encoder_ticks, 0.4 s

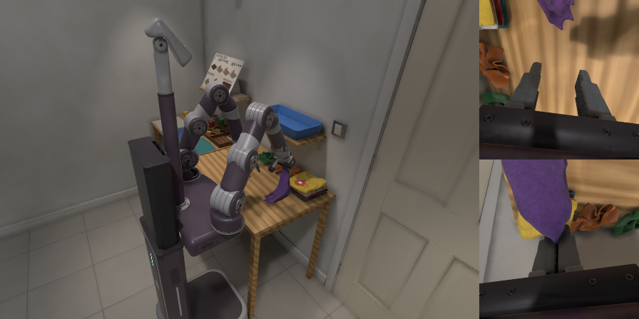R joints -21 33 -7 117 -10 5 11, 527 -10 222, 50 18 -84, -34 94 0, 7. L joints -10 22 3 138 4 -6 82, 414 128 169, 39 -6 -92, -89 23 -39, 47. Torso joints 682. Base. Camera -328 -836 951, 48 72 -50, 84 -55 2
1805,2424,1969,3375,1938,2104,2174,7,1934,2296,2080,3619,2095,1982,2976,47,682,0,0,2048

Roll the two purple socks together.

1807,2410,1966,3386,1966,2104,2124,7,1931,2290,2090,3629,2082,1949,3016,47,682,0,0,2048
